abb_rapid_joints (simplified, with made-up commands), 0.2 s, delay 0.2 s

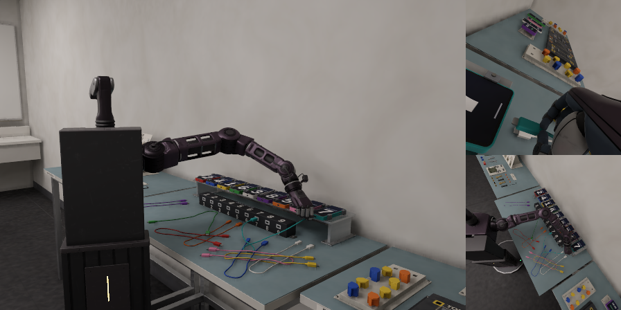R joints 123 70 89 71 -140 -35 56, -111 -698 92, 1 -10 -99, -99 -16 0, 0, tips 13 32 90, 16 43 91, 6 38 53, -8 36 47, -18 35 43. Torso joints 651. Base. Camera -1368 -93 569, 95 -25 -17, -25 -97 1
MoveAbsJ [122.9,69.8,89.0,70.8,-140.4,-34.9,56.1], v10, fine, tool0;
g_MoveTo 0.0;
Set_thumb [12.6,31.6,89.9];
Set_index [16.2,43.2,91.0];
Set_middle [5.8,37.6,52.7];
Set_ring [-8.1,35.6,46.7];
Set_little [-18.4,35.1,43.0];
Set_torso [650.7];
Set_base [0.0,0.0,0.0];

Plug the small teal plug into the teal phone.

MoveAbsJ [121.0,71.0,90.0,67.8,-141.8,-38.2,58.9], v60, fine, tool0;
Set_thumb [16.9,46.2,81.2];
Set_index [18.9,29.7,81.2];
Set_middle [5.8,37.6,52.6];
Set_ring [-8.2,34.8,47.1];
Set_little [-18.1,35.2,43.1];
